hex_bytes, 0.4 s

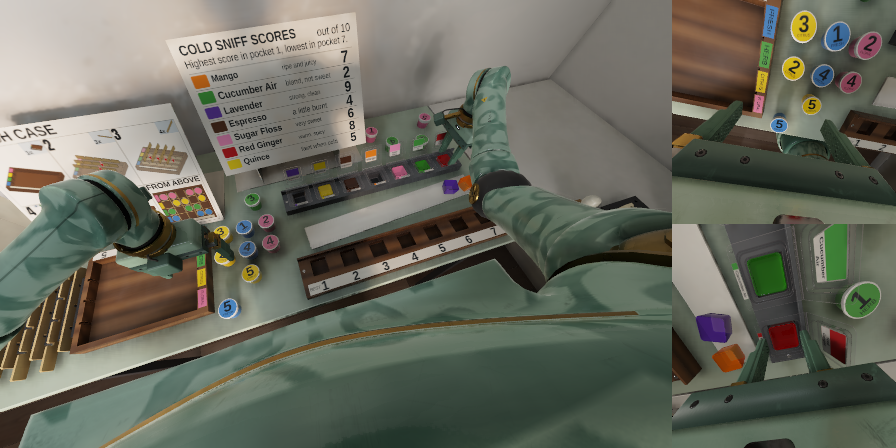R 351 520 519, 0 100 0, -31 0 95, 44. L -274 432 138, 0 100 0, 95 0 30, 110. Base. Camera 574, 0 89 46, 100 0 0

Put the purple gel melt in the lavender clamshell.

81C7B07607FF7FF83981E800800800800800800000800800800
